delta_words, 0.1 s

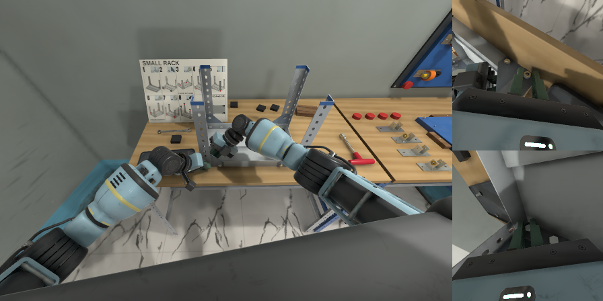R -75 553 432, -68 69 -24, 71 70 0, 12. L -85 552 395, 46 77 44, -86 51 0, 18. Base. Head -10 49. Camera 577, 0 75 66, 100 0 0

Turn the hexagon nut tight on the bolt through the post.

R left 1 near 1 tipaway 0 close 12 L right 4 down 3 near 2 cw 1 tipleft 17 close 18 B500500500 E499500
